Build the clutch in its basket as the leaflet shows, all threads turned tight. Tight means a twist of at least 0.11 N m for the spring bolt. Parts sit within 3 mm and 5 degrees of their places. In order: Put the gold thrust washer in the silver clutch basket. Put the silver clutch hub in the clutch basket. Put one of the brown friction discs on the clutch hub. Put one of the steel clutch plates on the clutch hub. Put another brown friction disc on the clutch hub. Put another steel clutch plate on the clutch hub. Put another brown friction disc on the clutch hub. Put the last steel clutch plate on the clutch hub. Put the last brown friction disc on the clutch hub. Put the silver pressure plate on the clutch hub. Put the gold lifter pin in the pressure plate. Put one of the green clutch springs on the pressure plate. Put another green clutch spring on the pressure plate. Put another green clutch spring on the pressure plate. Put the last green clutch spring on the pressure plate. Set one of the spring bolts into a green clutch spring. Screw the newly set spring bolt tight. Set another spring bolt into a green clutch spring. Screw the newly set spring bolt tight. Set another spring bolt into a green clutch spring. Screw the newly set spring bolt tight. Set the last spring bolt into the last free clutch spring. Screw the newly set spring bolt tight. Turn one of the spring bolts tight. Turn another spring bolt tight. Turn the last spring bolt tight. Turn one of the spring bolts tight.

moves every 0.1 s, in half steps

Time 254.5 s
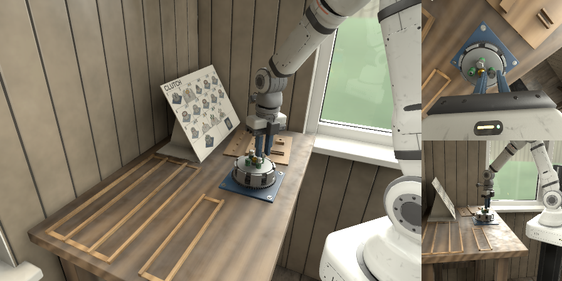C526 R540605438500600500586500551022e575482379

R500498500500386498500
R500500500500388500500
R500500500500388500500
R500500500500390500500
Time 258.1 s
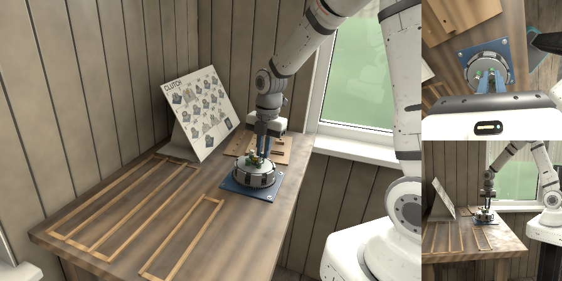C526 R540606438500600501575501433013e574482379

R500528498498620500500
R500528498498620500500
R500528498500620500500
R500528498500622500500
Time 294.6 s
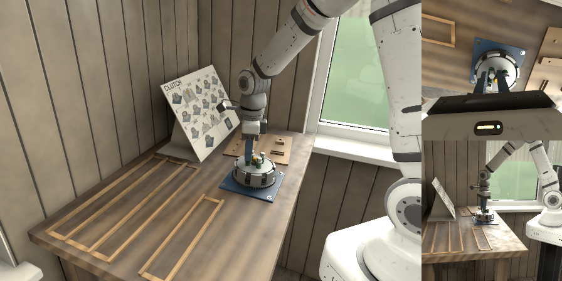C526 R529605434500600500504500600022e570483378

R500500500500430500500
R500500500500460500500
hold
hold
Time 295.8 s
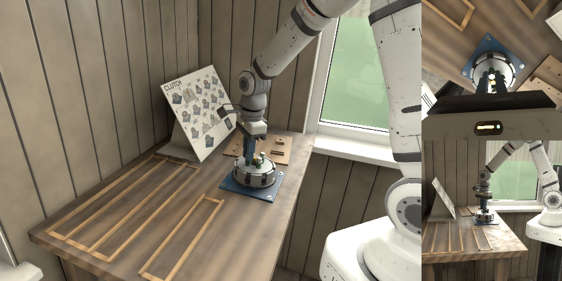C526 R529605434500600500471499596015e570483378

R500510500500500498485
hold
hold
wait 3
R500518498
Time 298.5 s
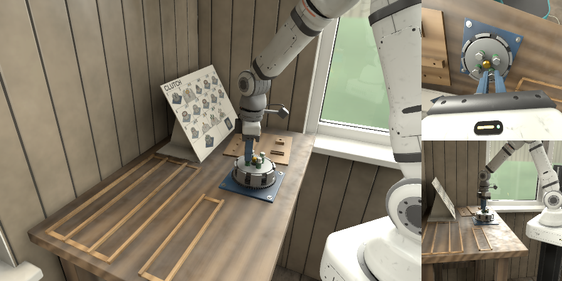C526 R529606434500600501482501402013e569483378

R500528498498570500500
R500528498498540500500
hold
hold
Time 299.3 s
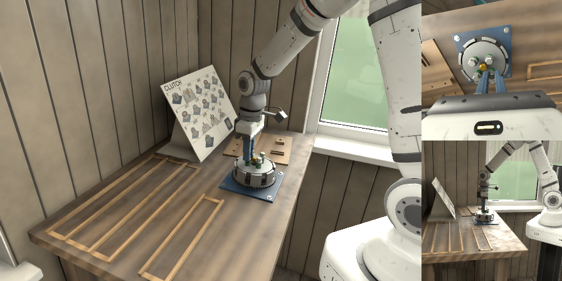C526 R529606434500600500452500412015e569483378

hold
hold
hold
hold
hold
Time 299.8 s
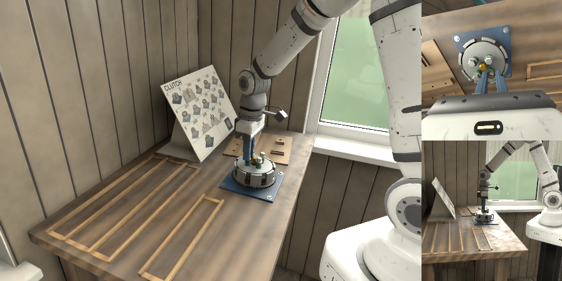C526 R529605434500600500451500413017e570483378

R500476502500488500500
R501452504500474500500
R503446507500442500500
R506460509500412498500
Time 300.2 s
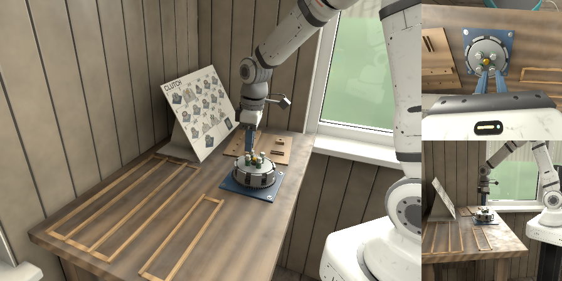C526 R529598434500600500470500405017e572481374

R506474511500396498500
R506482511500392500503
R506488511498392500500
R506492511498392498500
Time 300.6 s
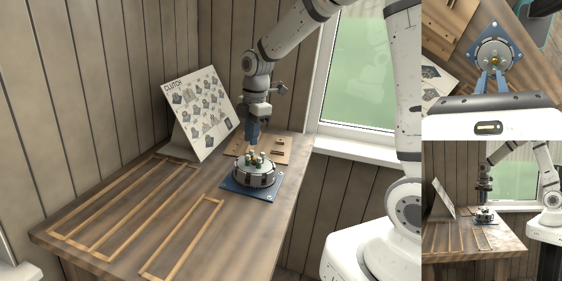C526 R530593437500600500551500414020e574481373

R504494511500392498500
R504496511500392500500
R506498513500392500500
R506502513500392500500
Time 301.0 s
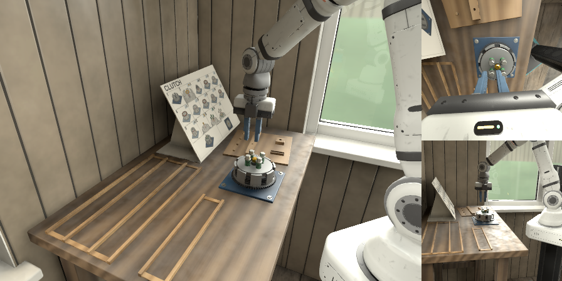C526 R531592439500600500596500472020e574481374

R506508511500392500500
R506516509500396500500
R504534509500416498500
R503548507500442498500
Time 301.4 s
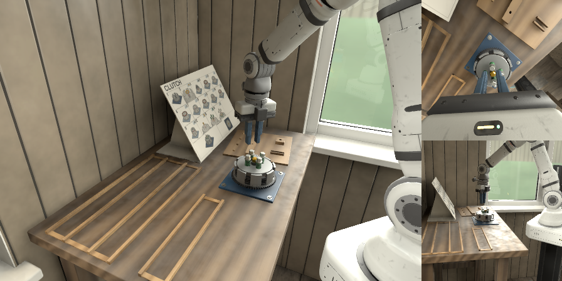C526 R532597441500600500593500537020e573482377

R500540502500470500500
R500520500
hold
hold
hold
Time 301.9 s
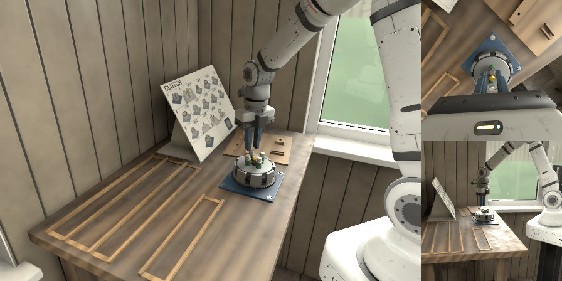C526 R532601441500600500590500544020e572483380

R500500500
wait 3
R500508502
R499516504500502500500
R501520504
R502518502
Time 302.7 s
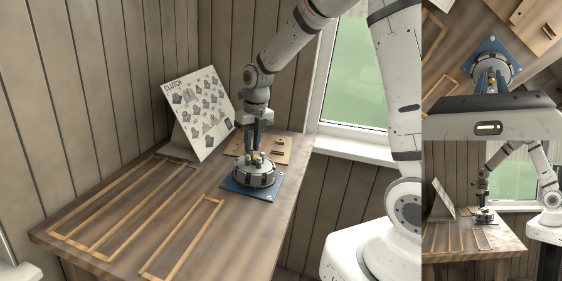C526 R532604442500600500590500543020e571484381

R500510500
hold
hold
R500500500500500500495
hold
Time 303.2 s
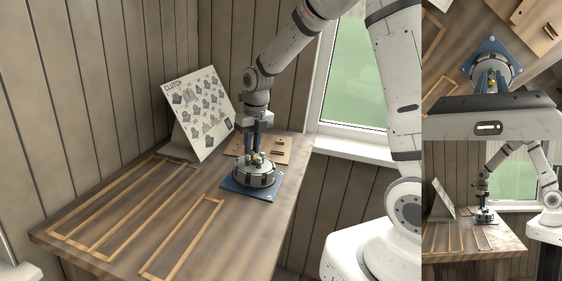C526 R532605442500600500590500543020e570485382

hold
hold
hold
R500506500
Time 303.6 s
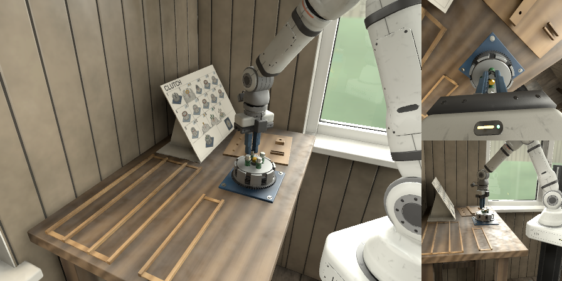C526 R532605442500600500590500543015e570485382

R500512500500500500485
R500512500
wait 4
R500520500
R500528500500508500500
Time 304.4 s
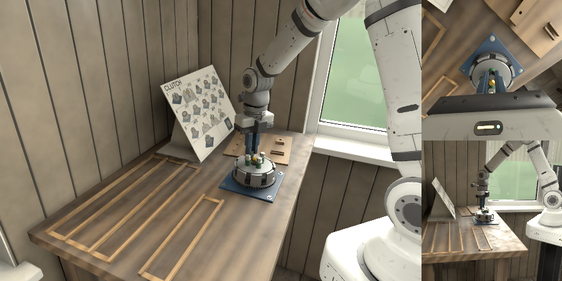C526 R532606442500600500590500543013e570485383

R500530500500546500500
R500530498498590500500
R500530498498616500500
R500530498498614500500
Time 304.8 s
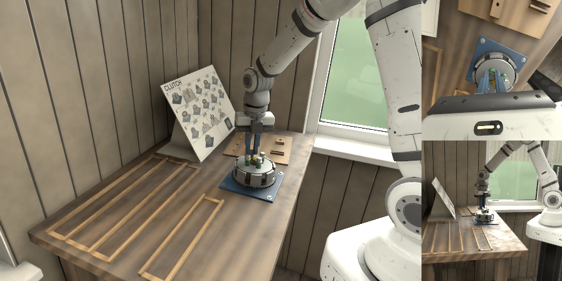C526 R532606442500600501600500496014e570485383

R500530498498578500500
hold
hold
hold
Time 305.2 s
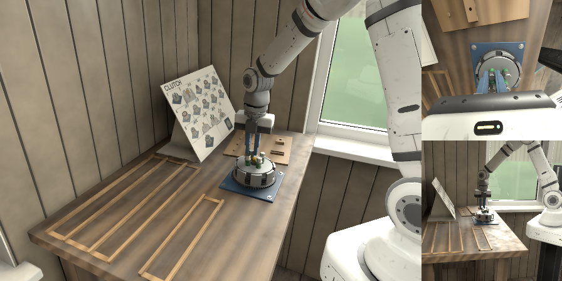C526 R532606442500600501593500463014e570485383

R498514498
R498500498498502500510
R498498498
R498498498500500500503
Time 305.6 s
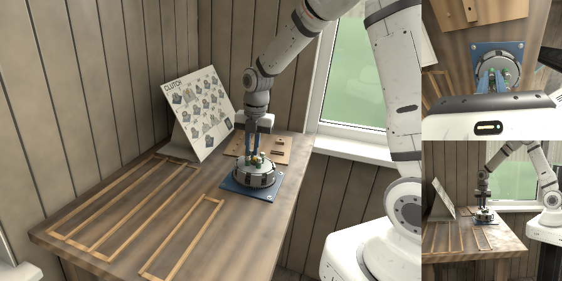C526 R532606442500600500593500462018e570485382

hold
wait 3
R500500500
hold
hold
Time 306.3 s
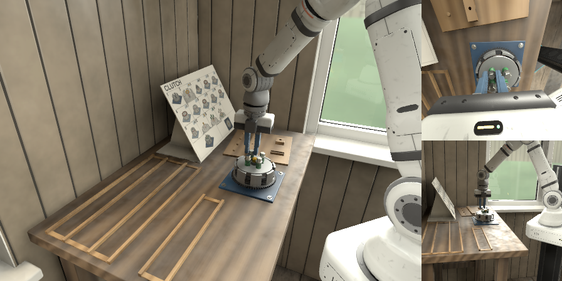C526 R532605442500600500593500462017e570485382

R500474498500498500500
R503448494500488500500
R508436477500456500500
R514446460500422500503
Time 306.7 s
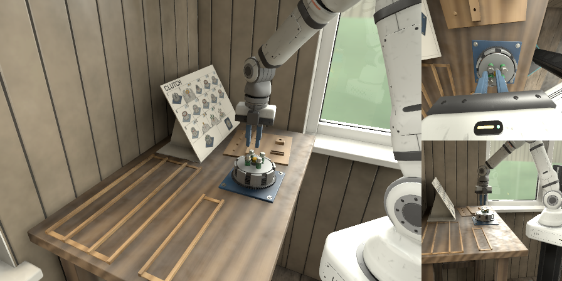C526 R533599441500600500595500468017e573482377

R515470452500404500500
R517496452500404500500
R513530464498428498500
R506550479498456498500
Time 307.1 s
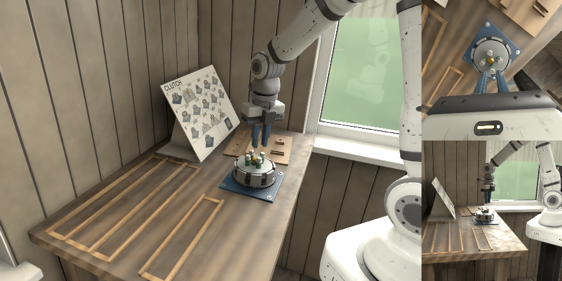C526 R536594432500600501595500531020e577479370

R501544492500480500500
R500522498
R502506498
hold
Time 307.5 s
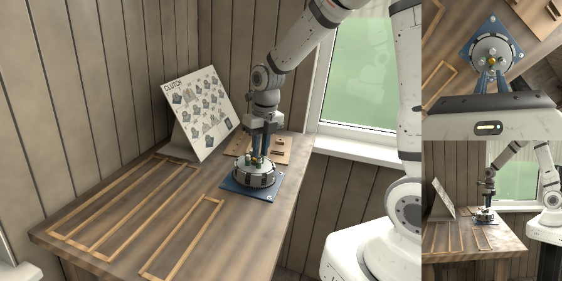C526 R537601430500600500590500544020e575480372

hold
hold
hold
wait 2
R500506500
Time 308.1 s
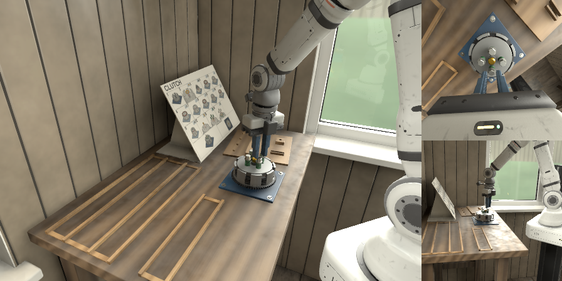C526 R537601430500600500590500543020e575480372

R500514500500502500500
R500520500
R500518500
hold
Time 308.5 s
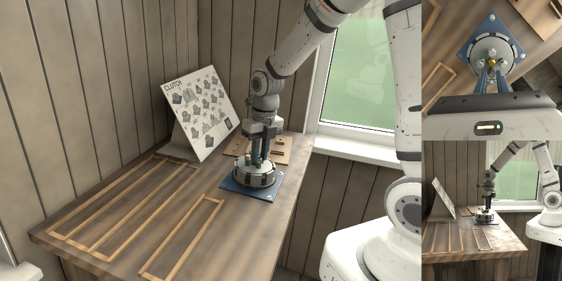C526 R537605430500600500591500543020e574481374

hold
R500500500
R500500500500500500495
hold
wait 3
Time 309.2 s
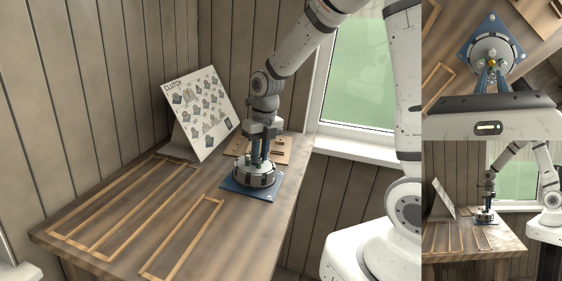C526 R537605430500600500591500543017e574481374

hold
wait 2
R500504500
R500510500
R500512500500500500485
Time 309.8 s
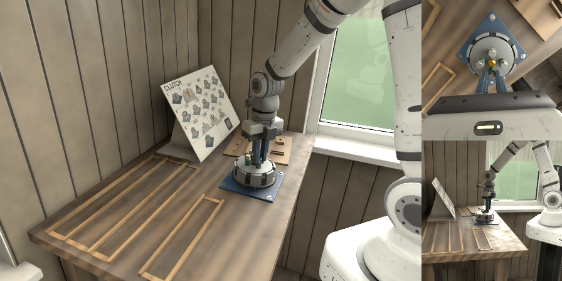C526 R537606430500600500591500543015e574481375

hold
hold
hold
hold
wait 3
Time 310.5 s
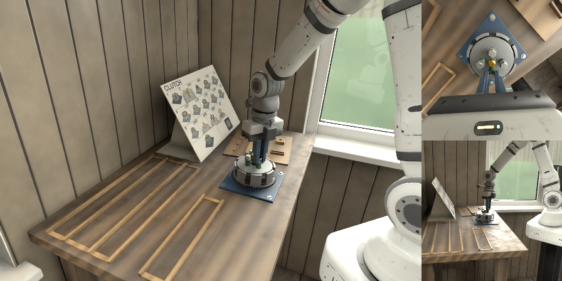C526 R537605430500600501591500543013e574481375

R500520500
R500528500498508500500
R500530500498546500500
R500530500498586500500
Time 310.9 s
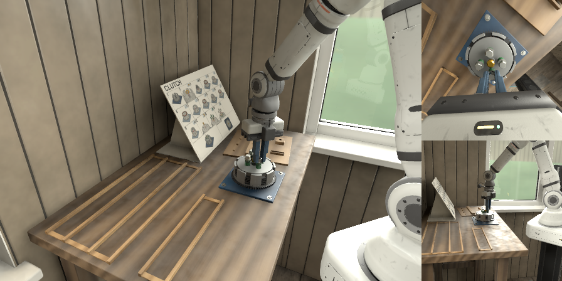C526 R536606430500600500597500525013e573481375

R500530500498592500500
R500530500498574500500
R500530500498542500500
R500530498500518498500
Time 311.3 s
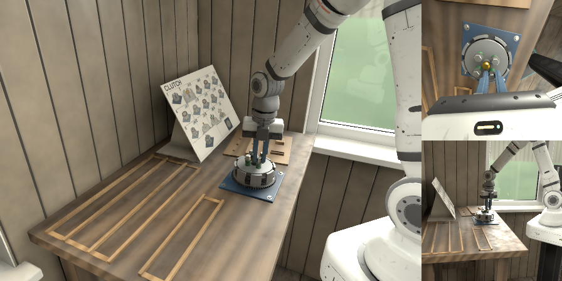C526 R537606430500600500599501483014e574481375

hold
hold
R498514498498502500500
R498500498498502500510
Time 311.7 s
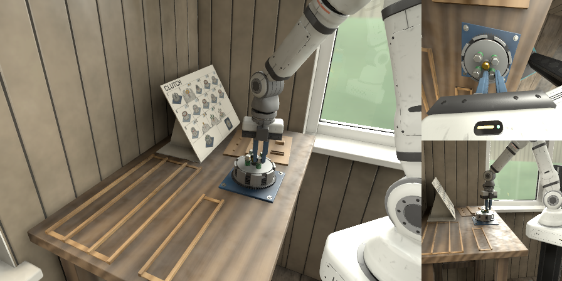C526 R537606430500600501598500482014e574481375

R498498498
R500496498
hold
hold
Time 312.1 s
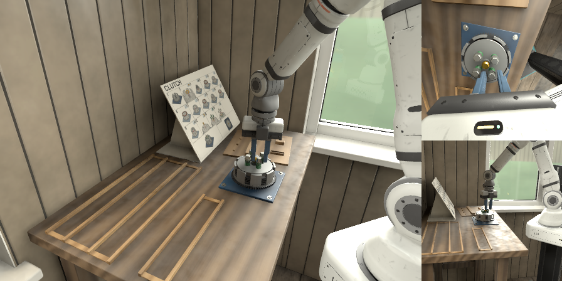C526 R537605430500600500598500482024e574481374

R500500500500500500493
hold
hold
hold
hold
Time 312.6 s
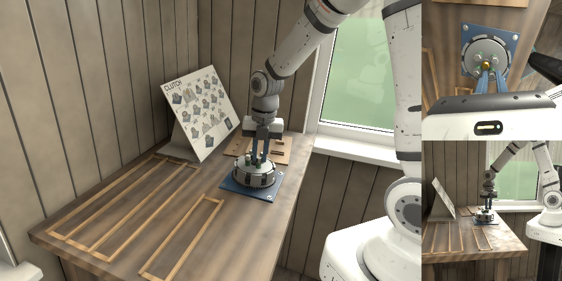C526 R537605430500600500598500482017e574481374

R500480500
R502458502500506500500
R506440513500528500500
R512442525500552500504
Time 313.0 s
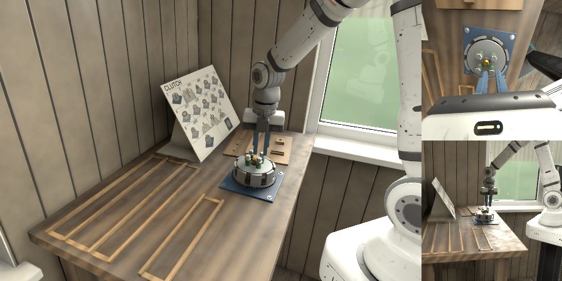C526 R537598431500600500597500474017e577479371

R516466536500570500500
R518498536500574500500
R513532527500554500500
R506546513500526500500
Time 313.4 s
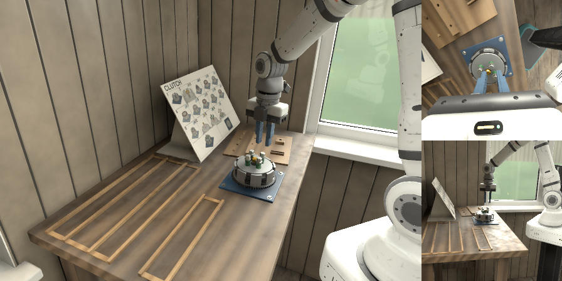C526 R540595437500600500577500437021e577480373

R502538502500508500500
R500518500
R500506500
hold
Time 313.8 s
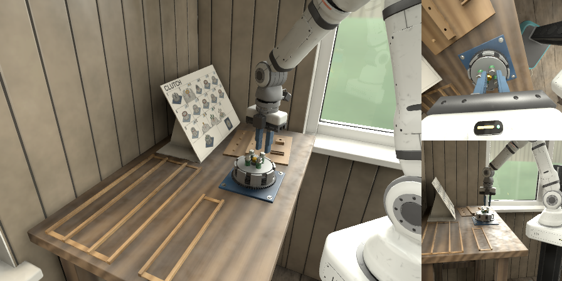C526 R540601438500600500573500431021e576481376

hold
hold
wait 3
R502508500
R502516500
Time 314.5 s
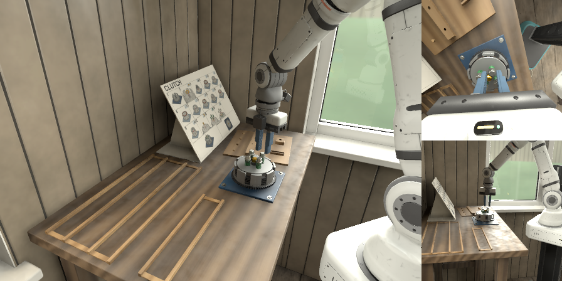C526 R541602438500600500573500432021e576481377

R500520500
R500518500
hold
R500504500
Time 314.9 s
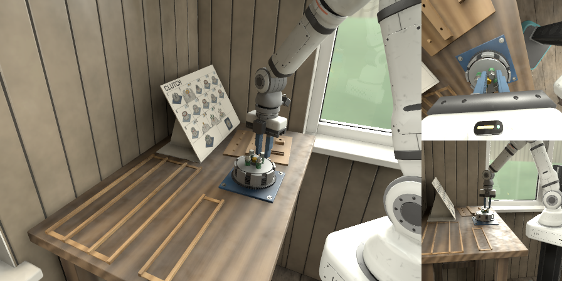C526 R541605438500600500573500432021e575482379

hold
R500500500500500500494
R500500500
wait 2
R500504500
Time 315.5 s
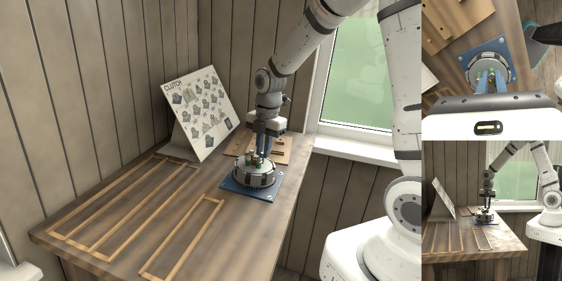C526 R540605438500600500573500432015e574482379

R500510500
R500512500500500500485
hold
hold
